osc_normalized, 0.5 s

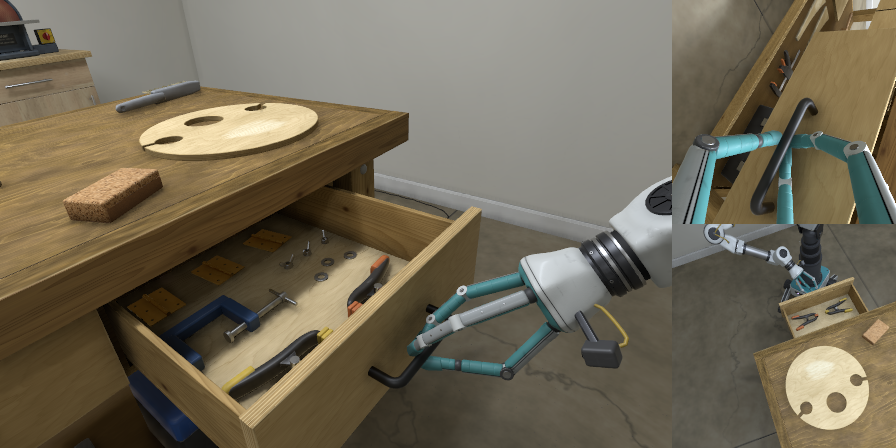R 292 187 45, 9 79 -60, 43 52 74, 6, tips 0 -9 198, 4 10 200, -7 5 200. Camera -59 259 423, 87 4 -49, 1 -100 -7

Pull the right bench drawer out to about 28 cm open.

[0.000, -0.002, 0.000, 0.000, 0.000, 0.000, 0.33, 0.000, -0.172, 0.011, 0.204, 0.064, -0.001, -0.163, 0.089, 0.001]
